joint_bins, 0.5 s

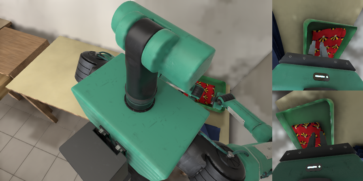R joints 63 36 -98 77 -125 38 -53, 700 -211 58, 43 18 -88, -83 -32 -47, 16. L joints 56 3 -91 69 29 -77 9, 630 -53 57, 45 15 -88, 82 32 47, 16. Torso joints 809. Base. Camera -104 -116 1006, 43 34 -84, 67 -75 4

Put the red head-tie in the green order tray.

141 125 116 126 146 133 99 93 133 132 134 136 140 119 121 150 129 128 128 128
